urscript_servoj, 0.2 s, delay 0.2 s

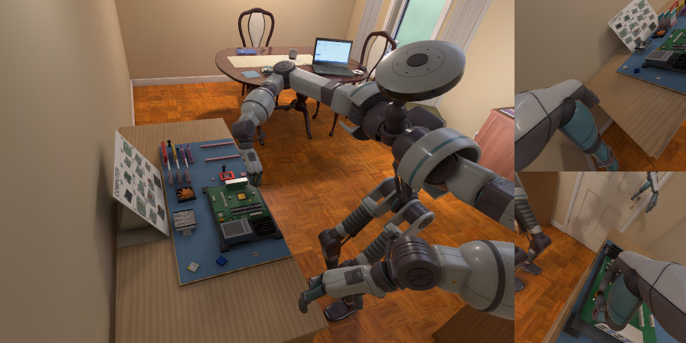R joints 115 73 -105 120 112 -51 -58, 533 -254 69, 0 -1 -100, -1 100 -1, 4, tips 24 39 134, 27 72 136, 9 55 79. L joints 56 100 -29 129 86 -49 18, 557 415 237, -1 1 -100, -94 34 1, 119, tips 22 14 152, 30 -130 154, 6 -130 154. Torso joints 428. Base. Camera 918 674 949, -31 -72 -63, -94 33 9
servoj([2.0094, 1.2799, -1.8319, 2.0927, 1.9462, -0.8853, -1.0038]) # right
rq_move(246) # right
set_thumb([0.024, 0.039, 0.134]) # right
set_index([0.027, 0.072, 0.136]) # right
set_middle([0.009, 0.055, 0.079]) # right
servoj([0.9750, 1.7476, -0.5052, 2.2451, 1.4930, -0.8482, 0.3156]) # left
rq_move(0) # left
set_thumb([0.022, 0.014, 0.152]) # left
set_index([0.030, -0.130, 0.154]) # left
set_middle([0.006, -0.130, 0.154]) # left
set_torso([0.428])
set_base([0.000, 0.000, 0.0000])

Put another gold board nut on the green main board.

servoj([2.0047, 1.2830, -1.8341, 2.0995, 1.9265, -0.8671, -0.9929]) # right
rq_move(255) # right
set_thumb([0.025, 0.047, 0.130]) # right
set_index([0.028, 0.065, 0.132]) # right
servoj([0.9750, 1.7482, -0.5058, 2.2452, 1.4935, -0.8474, 0.3153]) # left
